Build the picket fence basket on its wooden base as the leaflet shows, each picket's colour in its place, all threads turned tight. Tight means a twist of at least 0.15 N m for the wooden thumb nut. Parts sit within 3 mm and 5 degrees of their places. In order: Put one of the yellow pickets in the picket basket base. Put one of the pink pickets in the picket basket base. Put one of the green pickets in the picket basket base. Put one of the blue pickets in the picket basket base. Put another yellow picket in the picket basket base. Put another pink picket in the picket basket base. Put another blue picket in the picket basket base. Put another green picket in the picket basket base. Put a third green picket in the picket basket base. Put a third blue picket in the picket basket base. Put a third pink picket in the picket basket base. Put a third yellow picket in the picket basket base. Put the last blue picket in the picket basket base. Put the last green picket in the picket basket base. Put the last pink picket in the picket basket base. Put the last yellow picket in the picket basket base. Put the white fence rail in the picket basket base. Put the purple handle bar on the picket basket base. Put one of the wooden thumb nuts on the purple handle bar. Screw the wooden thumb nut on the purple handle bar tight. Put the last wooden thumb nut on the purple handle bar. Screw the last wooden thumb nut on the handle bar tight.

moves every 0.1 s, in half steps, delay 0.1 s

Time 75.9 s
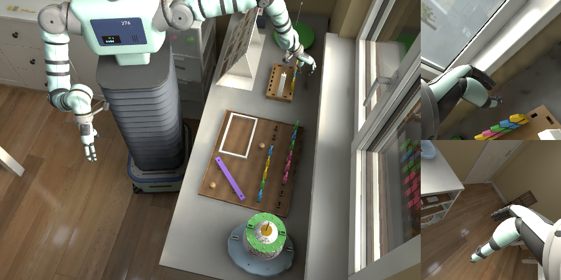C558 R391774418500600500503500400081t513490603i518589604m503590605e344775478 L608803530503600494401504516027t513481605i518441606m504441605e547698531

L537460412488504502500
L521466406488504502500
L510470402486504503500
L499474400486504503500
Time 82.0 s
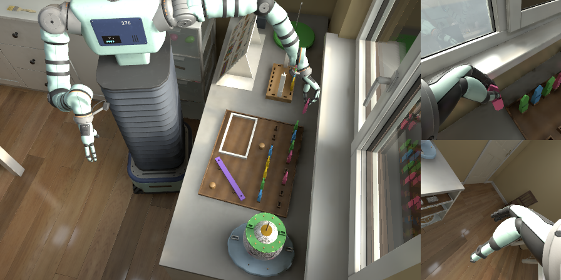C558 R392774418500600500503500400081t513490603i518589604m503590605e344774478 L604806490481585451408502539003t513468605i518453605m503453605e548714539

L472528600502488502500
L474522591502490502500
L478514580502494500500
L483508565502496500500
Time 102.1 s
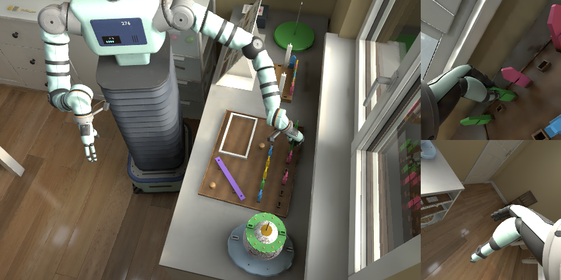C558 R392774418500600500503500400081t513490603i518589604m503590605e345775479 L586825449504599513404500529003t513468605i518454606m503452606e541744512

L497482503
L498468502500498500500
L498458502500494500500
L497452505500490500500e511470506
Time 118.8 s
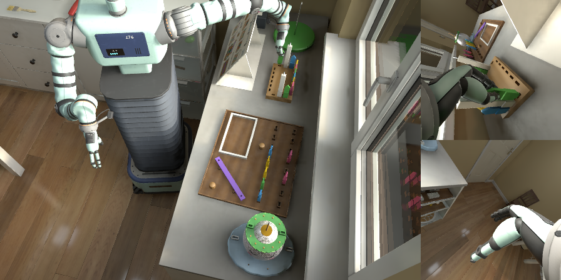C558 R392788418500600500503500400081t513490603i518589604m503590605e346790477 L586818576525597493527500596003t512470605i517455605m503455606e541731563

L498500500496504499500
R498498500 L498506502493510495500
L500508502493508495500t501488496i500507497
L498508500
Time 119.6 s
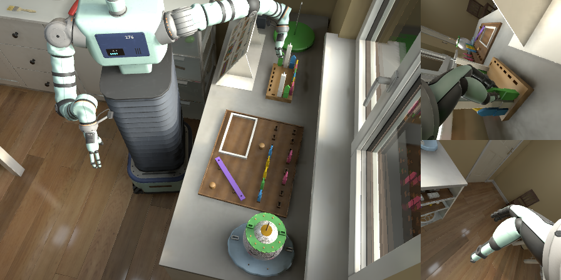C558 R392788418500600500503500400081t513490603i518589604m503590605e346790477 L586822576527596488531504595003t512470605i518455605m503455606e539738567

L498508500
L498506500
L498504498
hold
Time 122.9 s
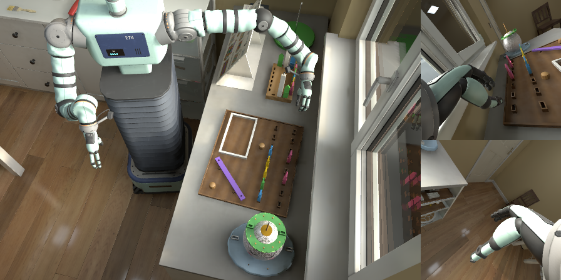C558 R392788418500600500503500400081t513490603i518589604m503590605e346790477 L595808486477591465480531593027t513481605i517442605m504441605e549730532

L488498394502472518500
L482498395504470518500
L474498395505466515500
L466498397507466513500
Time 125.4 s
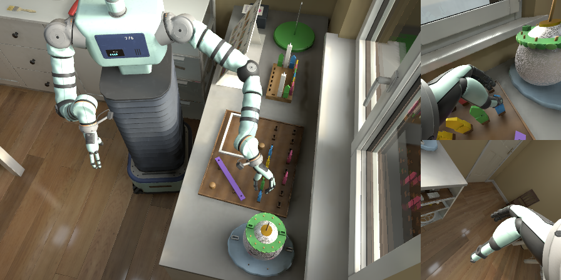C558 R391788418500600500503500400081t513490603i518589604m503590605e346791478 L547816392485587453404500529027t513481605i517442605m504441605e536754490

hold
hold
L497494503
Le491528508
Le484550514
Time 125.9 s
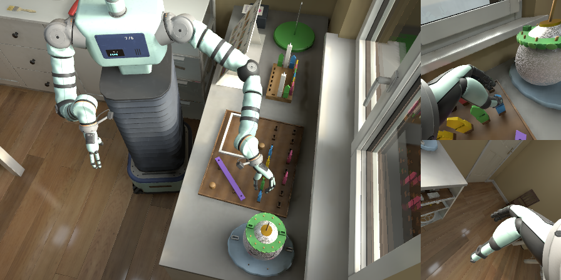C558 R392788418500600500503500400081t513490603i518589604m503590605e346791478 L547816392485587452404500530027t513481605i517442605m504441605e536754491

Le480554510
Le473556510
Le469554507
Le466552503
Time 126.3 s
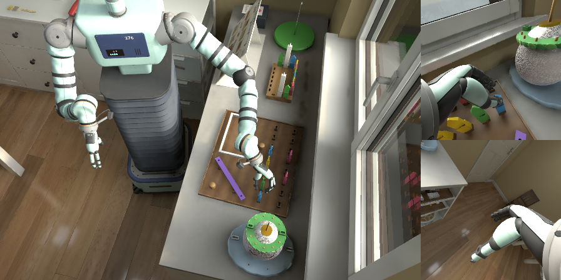C558 R392788418500600500503500400081t513490603i518589604m503590605e346790478 L547816392485587453404500530027t513481605i517442605m504441605e532765494

Le467546501
L498498502
hold
hold
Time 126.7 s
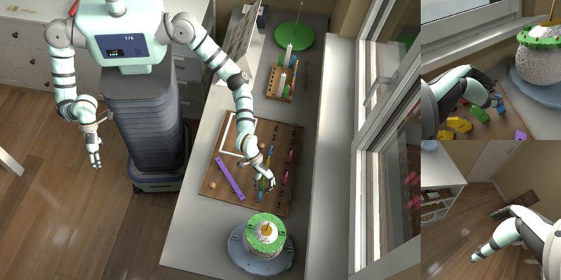C558 R392788418500600500503500400081t513490603i518589604m503590605e346791478 L547816392485587453404500529027t513481605i517442605m504441605e526774495

hold
L497512503500498500500t500493500i500504500m500505500
L496530501
L496534501i500504500
L497526503498500500500t500494500i500504500m500505500
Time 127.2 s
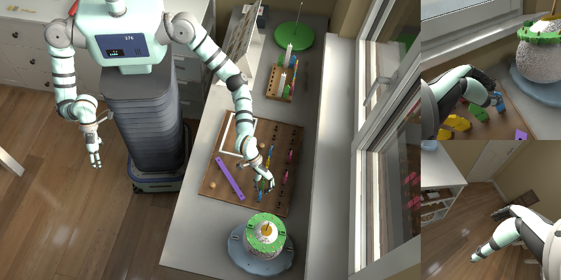C558 R392788418500600500503500400081t513490603i518589604m503590605e346790478 L547820392486587453404500529019t513476605i517444605m504445605e525775494

L498512502t500495500i500504500m500505500
L498502502t500495500i500504500m500505500
Lt500494500i500505500m500505500
Lt500494500i500505500m500505500
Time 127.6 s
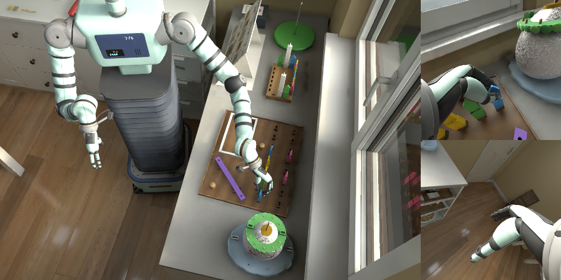C558 R392788418500600500503500400081t513490603i518589604m503590605e346790478 L547824392485586452404500529010t513471605i517448605m504449605e524776494

Lt500497500i500505500m500505500
Lt500495498i500502499m500501499
L498498502t500490496i500503498m500501498
Lt501486494i500505497m500502497
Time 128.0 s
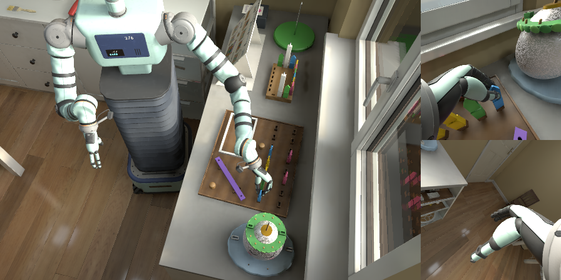C558 R391788418500600500503500400081t513490603i518589604m503590605e346790478 L547824392485586452404500529004t513469606i517452606m504453606e524776494

Lt501487495i500507497m500504498
L498494500t501489496
L498482500
L497468503
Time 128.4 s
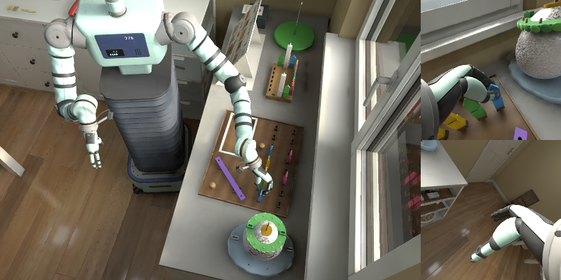C558 R392788418500600500503500400081t513490603i518589604m503590605e346790478 L547824392485586452404500529003t513466604i518451605m503452605e524776494

L490462510500498500500
L480464521500494500500
L465474536500488500500
L452482553500484500500
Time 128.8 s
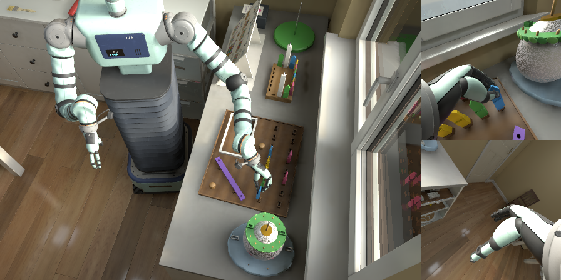C558 R392788418500600500503500400081t513490603i518589604m503590605e346790478 L545817394486586452404500527003t513467604i518451605m503452605e525776497

L444488571500478500500
L443492586500472500500e472546553
L449494595502470500500e465548557
L460496601502468500500e455550557
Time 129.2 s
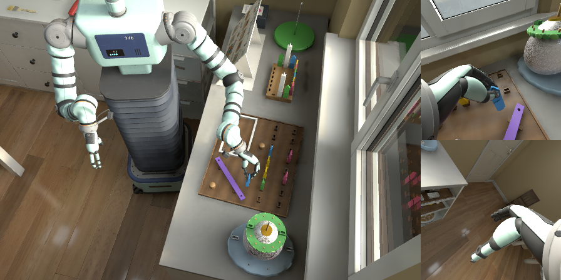C558 R392788418500600500503500400081t513490603i518589604m503590605e346790478 L534815409495586450401500510003t513467604i518451605m503452605e521785508

L475496603500464500500e449546560
L486496605500462500500e441544560
L497498603502462500500e424544555
L509498600502462500500e412542549
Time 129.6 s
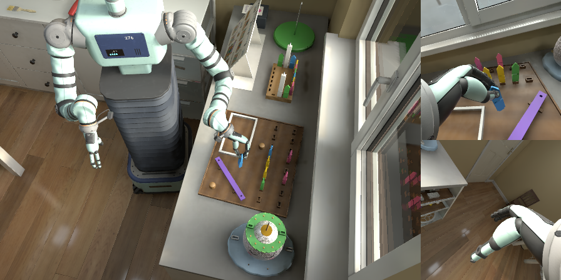C558 R392788418500600500503500400081t513490603i518589604m503590605e346790477 L529814432507586450401499484003t513467604i518451605m503452605e511795522

L519496598502462500500e419532544
L524498595502462500500e435522538
L530498594502462500500e444514534
L536498591502462498500e455508530
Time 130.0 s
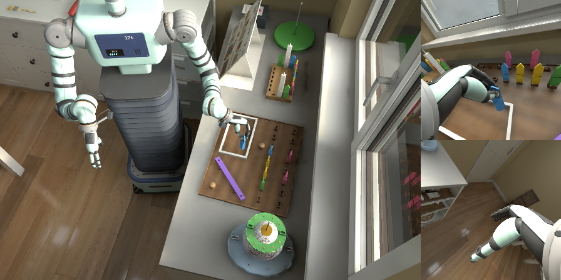C558 R391788418500600500503500400081t513490603i518589604m503590605e346790477 L533814453520586454409499458003t513467604i518451605m503452605e494802533

L540496590502462498500e459506521
L543496589502462500500e464504516
L545498588502462500500e474502514
L547498588502462500500e484500512
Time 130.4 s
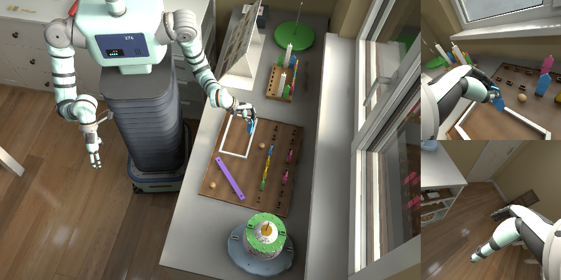C558 R391788418500600500503500400081t513490603i518589604m503590605e346790477 L542813473532587462425499434003t513467604i518451605m503452605e485803539

L550498592502462500500e492500512
L550498592502464500500e497498513
L550500592502464500500e502498512
L553502593500466500500
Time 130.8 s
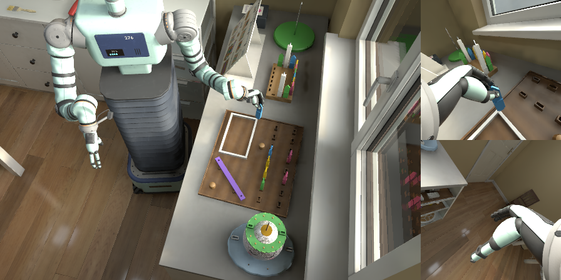C558 R391788418500600500503500400081t513490603i518589604m503590605e346790477 L554813493541587473446499416003t513467604i518451605m503452605e483803542

L550502592500470498500
L547502588502474498500e515492521
L539502580502478500500e518490525
L533502571500482500500
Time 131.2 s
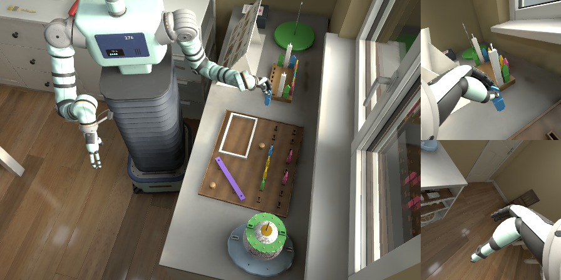C558 R392788418500600500503500400081t513490603i518589604m503590605e346790477 L564814511546587482464499407003t513467604i518451605m503452605e486802546

L527502558m500506498
L518504547
L512508536
L507510525
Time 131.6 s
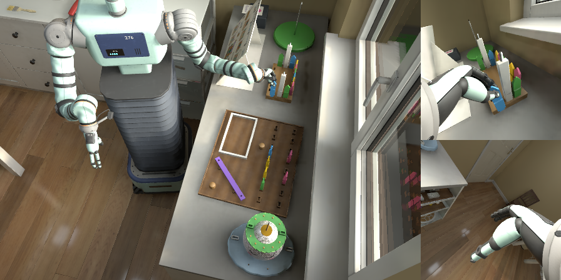C558 R392788418500600500503500400081t513490603i518589604m503590605e346790477 L572816527548587486474499404002t513467604i518451605m503452605e488800553

hold
L499498504
Le503498505
hold
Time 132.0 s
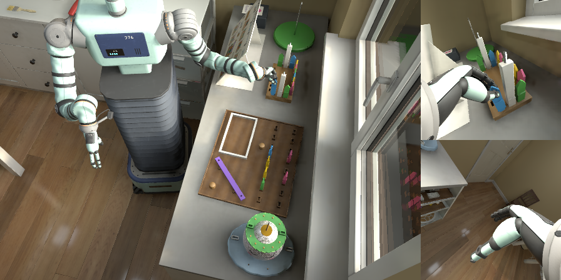C558 R392788418500600500503500400081t513490603i518589604m503590605e346790477 L573817530548587487474500404002t513467604i518451605m503453605e488798556

hold
L498498500502500500500
L502496498506502501500
L503494495511506502500
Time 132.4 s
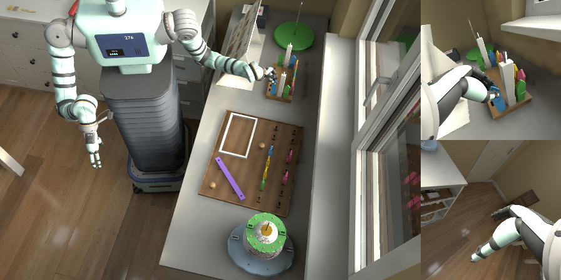C558 R392788418500600500503500400081t513490603i518589604m503590605e346790477 L573818530548587487474500404002t513467604i518451605m503453605e488798556

L503496495513508501500
L503498495511508502500
L502500498506506501500t500490497m501505497
L500504500
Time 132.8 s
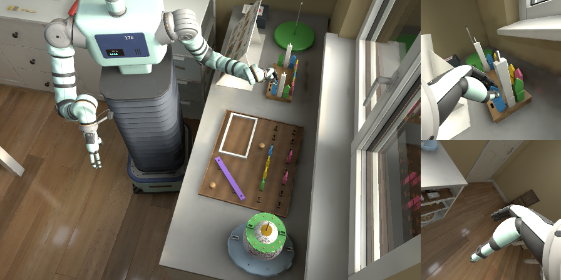C558 R392788418500600500503500400081t513490603i518589604m503590605e346790477 L574818529546588492469508405002t513467604i518451605m503453605e491798556

L498508502
L497508503
L498508502
L498508502
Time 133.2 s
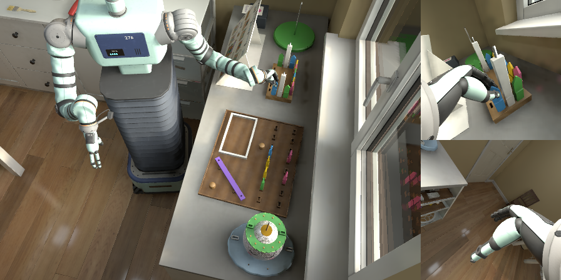C558 R392788418500600500503500400081t513490603i518589604m503590605e346790477 L574820528546588493467509406002t513467605i518452605m504453605e490797557

L498506502
L498504500e503496505
hold
hold
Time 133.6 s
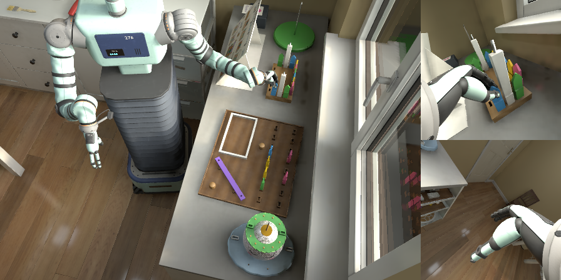C558 R391788418500600500503500400081t513490603i518589604m503590605e346790477 L574822529546588493468509406002t514467605i518452605m504453605e491797558

hold
Lt500491497i499506498m500504498
Lt500497499i500502499m500501499
Lt500501500i500499500m500499500
Lt500501500i500499500m500499500
Lt500502500i500498500m500498500
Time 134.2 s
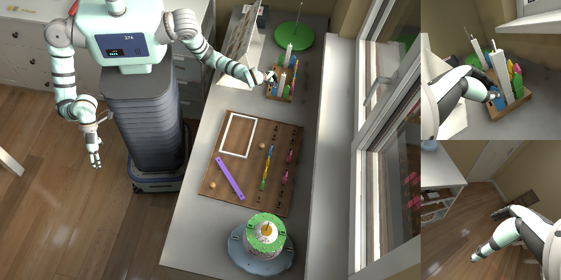C558 R391788418500600500503500400081t513490603i518589604m503590605e346790477 L574822529546588493468509406005t514469605i518451605m504452605e491797558

L498492500t500502500i500498500m500497500
L498476502t500506500i500495500m500495500
L496460501t500511499i500490500m500490500
L488450490500504500500t499509499i500492500m500493500
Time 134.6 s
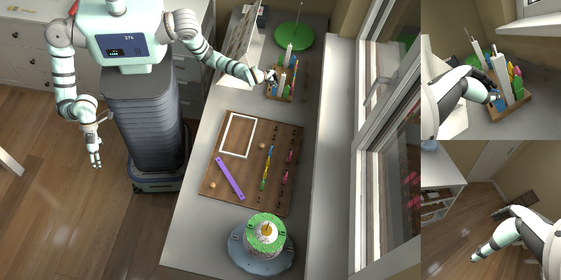C558 R392788418500600500503500400081t513490603i518589604m503590605e346790477 L574820529546588492467509406010t513471605i518448605m504449605e491797557

L477446478500510500500i500496500m500495500e496506489
L470444453500518500500e498508480
L469446429498524500500e505512464
L479452412498528502500e517510455
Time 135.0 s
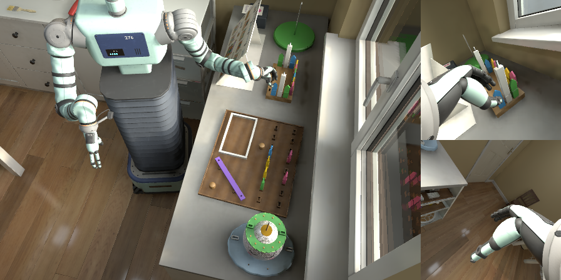C558 R391788418500600500503500400081t513490603i518589604m503590605e346790477 L569807520545589487458508410026t513480604i518441605m503441605e490799554

L493460401498532502500e533504452
L507468396498536500500e544496458
L519474398496538501500e554490464
L526480402497538503500e562482473
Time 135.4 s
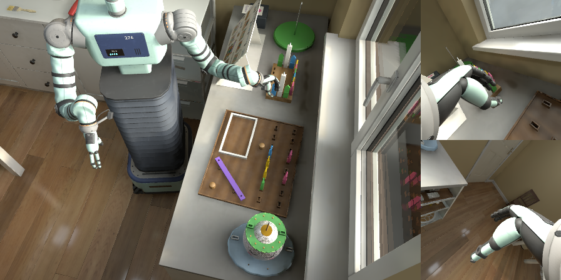C558 R391788418500600500503500400081t513490603i518589604m503590605e346790477 L568800501540589478439507421026t513480604i518441605m503441605e496800544

L529486406497538503500e563474480
L531490405496538501500e564468484
L534492409496540501500e565464488
L536494411494540501500e565462486
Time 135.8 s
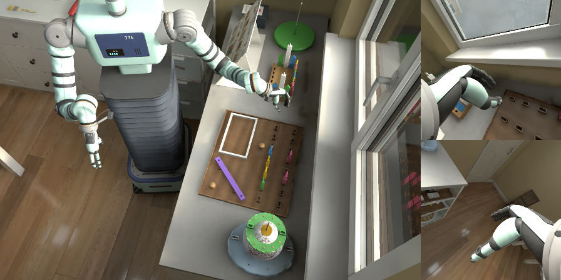C558 R392788418500600500503500400081t513490603i518589604m503590605e346790477 L575798475529589465417505444026t513480604i518441605m503441605e510795538

L536496411494538501500e562458483
L534496409496540501500e557456478
L533498407496540501500e551456469
L531500404495538503500e545456460
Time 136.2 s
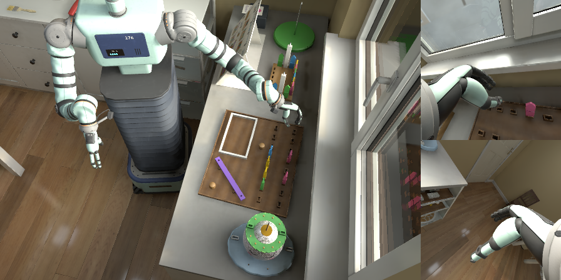C558 R392788418500600500503500400081t513490603i518589604m503590605e346790477 L583798454516589457404503471026t513480604i518441605m504441605e524786532

L524502401495538503500
L515506399496538501500
L503508397496538499500
L481514402494536501500
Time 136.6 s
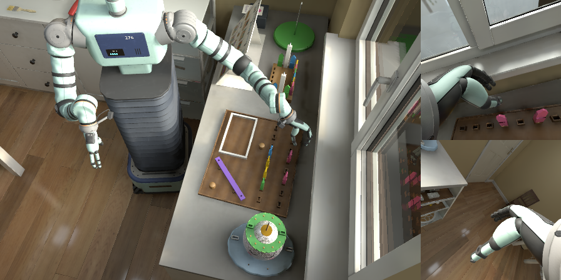C558 R392788418500600500503500400081t513490603i518589604m503590605e346790478 L587800431501588453400501500026t513480604i518441605m504441605e532777520

L462524410494532501500
L449540433496528501500
L448554458496524501500
L463554481496516501500
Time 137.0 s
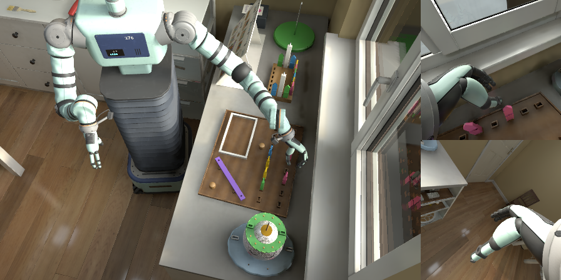C558 R392788418500600500503500400081t513490603i518589604m503590605e346790478 L580806414490587452402500521026t513480604i518441605m503441605e531775508

L483542497498508500500
L495522503
L498506502
hold
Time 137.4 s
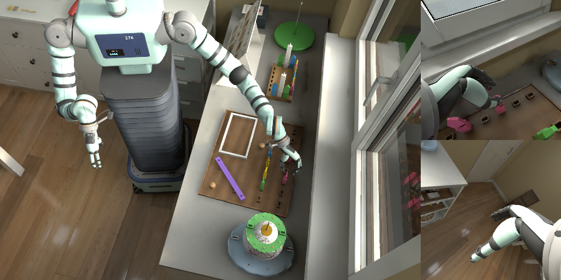C558 R392788418500600500503500400081t513490603i518589604m503590605e346790478 L575815411486587452404500529026t513480604i518441605m503441605e528778507

hold
L497514503t500498500i500501500m500502500
L497532505t500496500i500504500m500504500
L498534502m500504500
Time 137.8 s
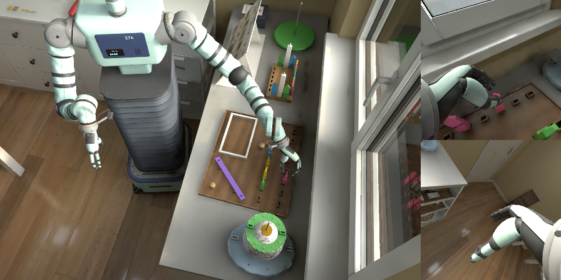C558 R391788418500600500503500400081t513490603i518589604m503590605e346790478 L575817411486587452404500529026t513480604i518441605m504441605e528778507

L498528502t500496500i500504500m500504500
L498516502i500504500m500504500
Lt500497500i500504500m500504500
Lt500497500i500504500m500504500
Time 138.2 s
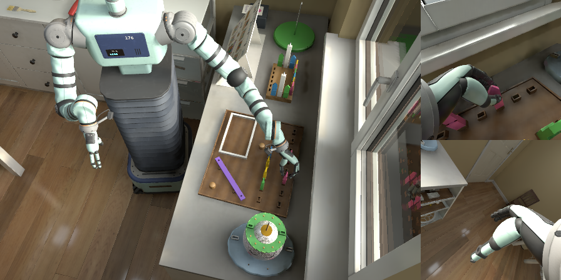C558 R392788418500600500503500400081t513490603i518589604m503590605e346790478 L575824411486587452404500529016t513475604i518447605m504447605e526780506

Lt500497500i500504500m500504500
Lt500497500i500504500m500504500
Lt500497500i500504500m500505500
L498496500t500497500i500504500m500505500
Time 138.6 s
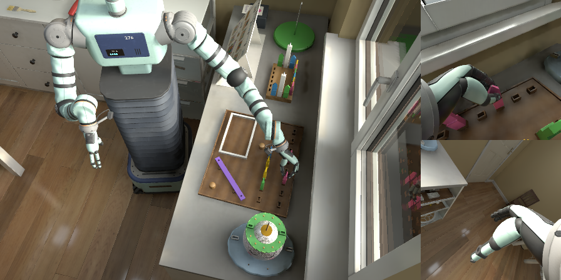C558 R392788418500600500503500400081t513490603i518589604m503590605e346790478 L575824411486587452404500529007t513472604i518451605m504452605e526780506

Lt500496500i500504500m500505500
L498498502t500501500i500505500m500499500
L498496502t500497499i499501499m500501499
L498482502t500492497i499503498m500502498
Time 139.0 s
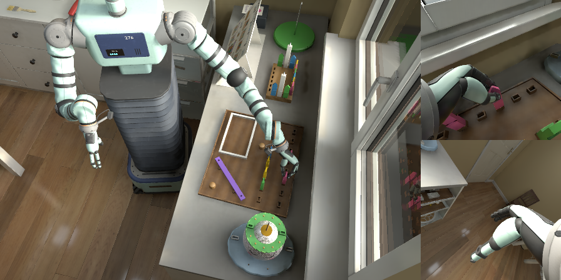C558 R392788418500600500503500400081t513490603i518589604m503590605e346790478 L575824411486587452404500529005t513472605i518455606m503454606e526779506

L498466502t501487496i499505497m500504498
L497456503500502500500e514488509
L495448503500504498500t501490497
L491434504500512498500
